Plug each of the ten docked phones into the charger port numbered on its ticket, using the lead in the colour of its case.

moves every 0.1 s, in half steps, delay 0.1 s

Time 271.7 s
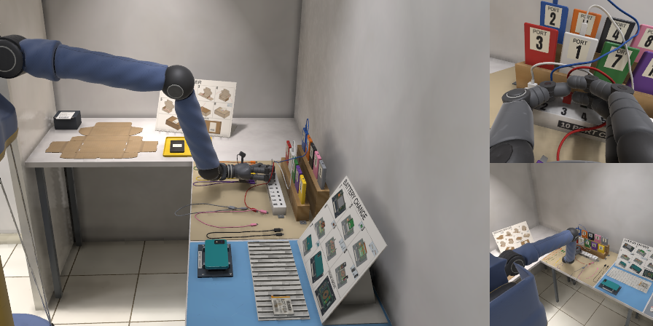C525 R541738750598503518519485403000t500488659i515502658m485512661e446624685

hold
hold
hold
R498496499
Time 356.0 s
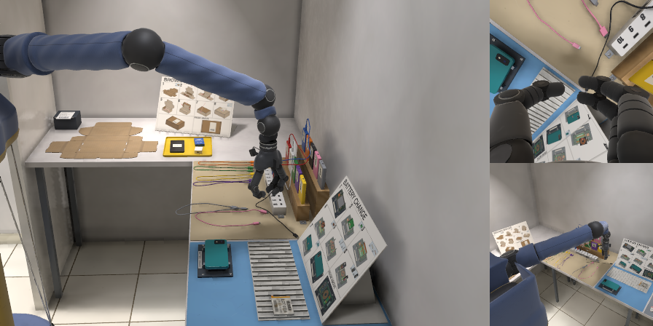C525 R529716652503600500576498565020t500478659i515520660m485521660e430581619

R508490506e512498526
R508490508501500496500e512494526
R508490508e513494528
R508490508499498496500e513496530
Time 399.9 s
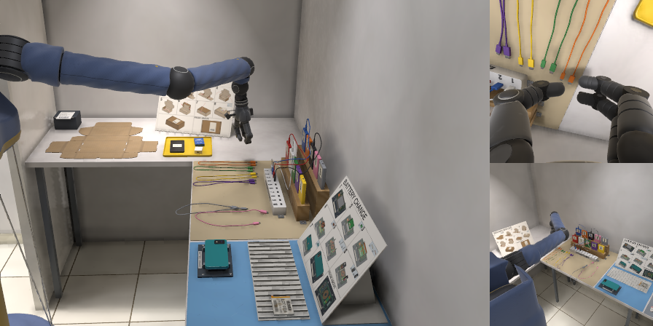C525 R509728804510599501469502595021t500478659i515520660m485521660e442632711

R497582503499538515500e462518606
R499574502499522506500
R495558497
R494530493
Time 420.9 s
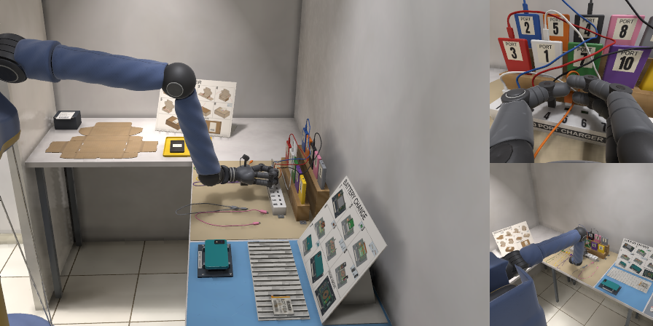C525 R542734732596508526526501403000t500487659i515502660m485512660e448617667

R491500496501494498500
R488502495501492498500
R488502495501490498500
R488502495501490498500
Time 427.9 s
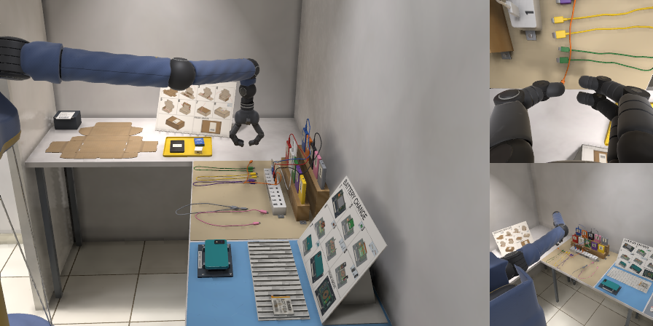C525 R510729796501600500400501497020t500478659i515521660m485520660e444623711

R498590499500542500500
R497562497
R497528495
hold
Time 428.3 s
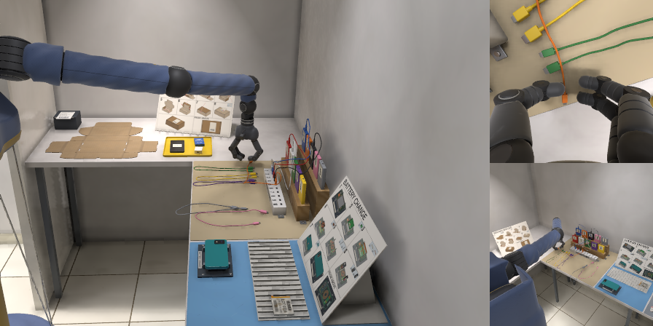C525 R510749798499600499406499534020t500478659i515521660m485520660e439633721

hold
hold
R503498505m500499500
R514500517500504500500t500503499i500498499m500497499
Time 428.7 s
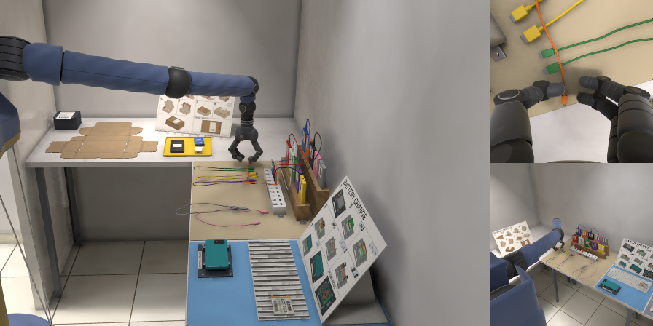C525 R510749798500600500406500534020t500478659i515521660m485520660e439634720

R518506522500506498500t500501500i500499500m500499500
R499510539506506501500t500503499i500497499m500498499
R489510538511506502500t500501500i500498500m500499500
R500516490497500497500i500499500m500498500
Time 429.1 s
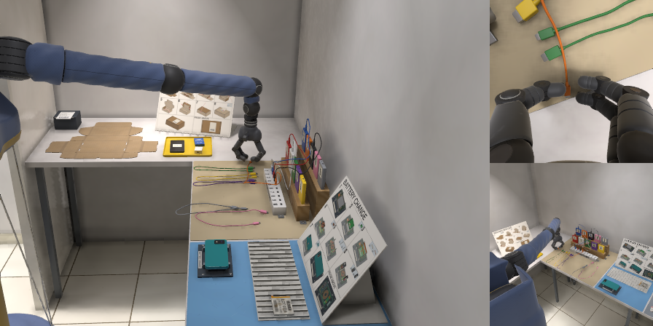C525 R514752806498600503407497537016t500480658i515519659m485518660e430636740

R503516462490498494500t500500501i500500501m500500501e475516533
R494510477
R487504489t500498502m500501500
R486498491
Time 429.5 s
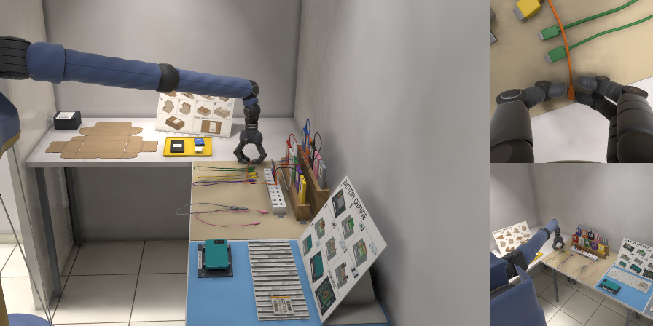C525 R516755804500600500407500537015t500481658i515518659m485518660e424638749

hold
hold
Rt500499501
hold
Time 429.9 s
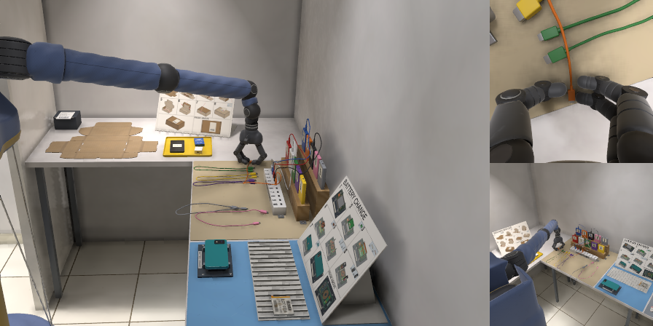C525 R516755804500600500407500537015t500481658i515518660m485518660e424638749

hold
Rm500500501
R485492489502498500500i500500501
R482492484
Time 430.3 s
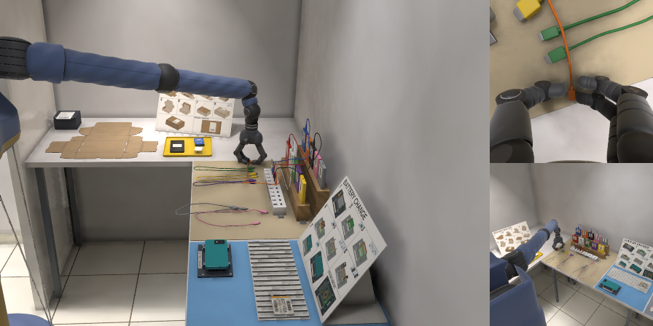C525 R516755804500600500407500537015t500481658i515518660m485518660e424638749

R482494484501498498500t500499501
R484496485
R487498487m500501500
hold
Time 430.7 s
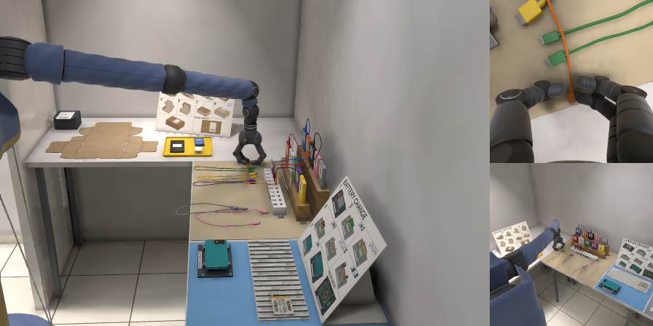C525 R515755803501600500407501536016t500480659i515518660m485518660e432636736

Rt500501500i500501500
hold
hold
Rt500503500i500498500m500497500
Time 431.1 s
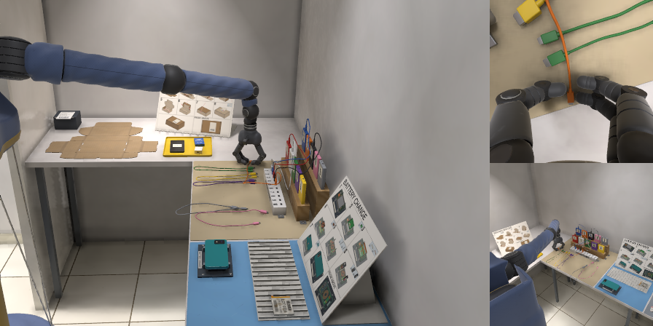C525 R515755803501600500407501536015t500480659i515518660m485518660e432636737

R490496492t500505500i500495500m500495500
Rm500495500
Rt500504500i500495500m500495500
R488498493t500503500i500495500m500495500
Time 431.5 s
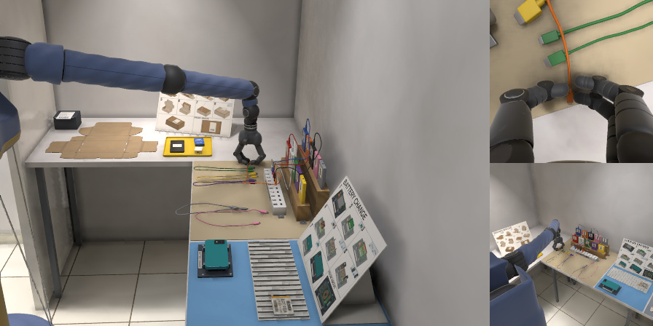C525 R515755803501600500407501536006t500485659i515514660m485514660e432636737

Rt500498500i500495500m500499500
R488496493t500498500i500495500m500501500
Rt500501499i500500499m500498499
Rt500505498i500500499m500496498
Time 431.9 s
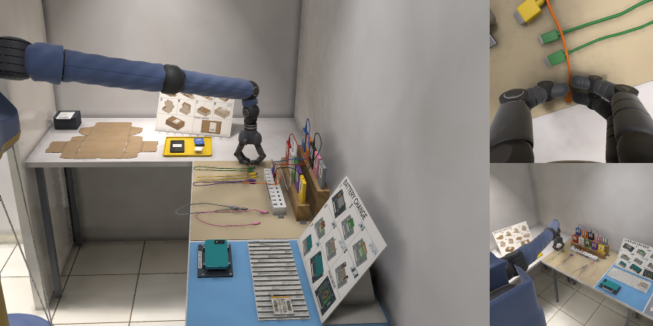C525 R515755803501600501407501536003t500485658i515508660m485513660e431636737

R488498493t500507497i500498498m500494498
Rt500504498i500499499m500496498
Ri500499500m500497499
Rt500503499m500496499
Ri500499500
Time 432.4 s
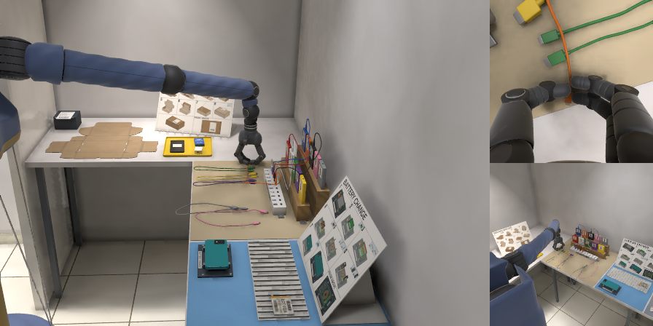C525 R515756803501600501407501536000t500488657i515508658m485511659e431636738

Rt500504498i500498499
Rt500505498m500495498
hold
R490492494t500504498
R490486492t500502499i500500501m500497499
R486478493
R487464489m500496499
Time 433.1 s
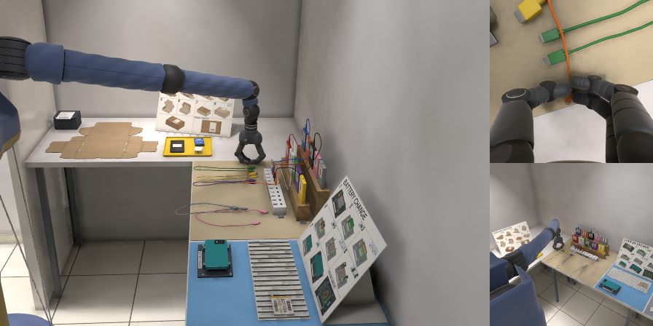C525 R515755803501600500407500536000t500488658i515507659m485511660e431636738

R487454491500498500500
R491442488501482498500t500504498i500498498m500495498
R495430487502462491500e528476444
R500424475501448487500e529476425
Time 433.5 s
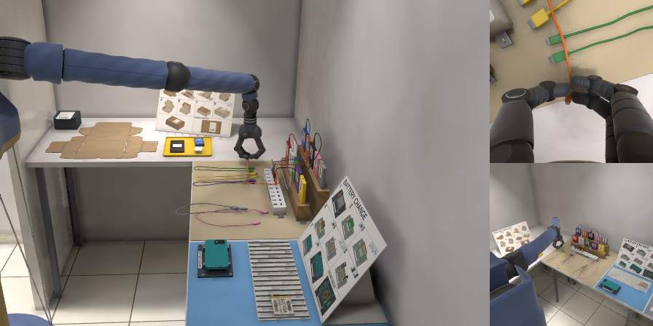C525 R515746802502600501405502531000t500488658i515508659m485511660e438629727

R505424462498436484500t500505497i500498499m500494497e528470413
R512424450497428478500
R516426440495426472500t500506496i500497499
R518430438492424469500
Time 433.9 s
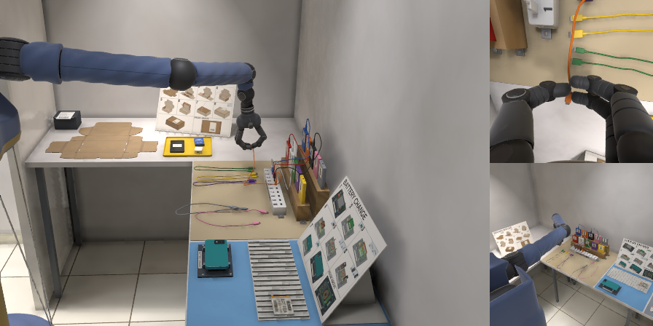C525 R517730795515599503402515484000t500488658i515506658m485511660e446621702

R517436436488424466500
R520438438484426461500
R526440438481432455500t500507496m500493497
R532442439478436452500
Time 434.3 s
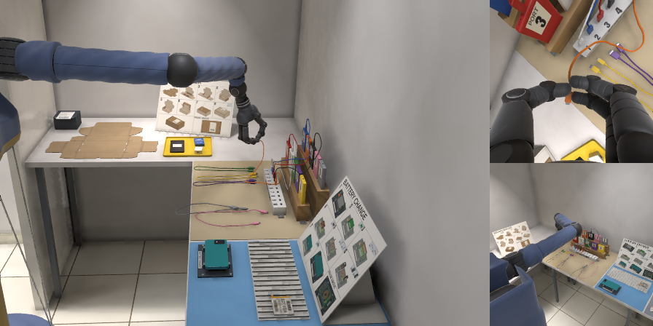C525 R523716782537592510434534433000t500488658i515506658m485511660e449610675

R542444443475440446500
R548446445472446443500
R556452449471454441500
R559456453473462439500
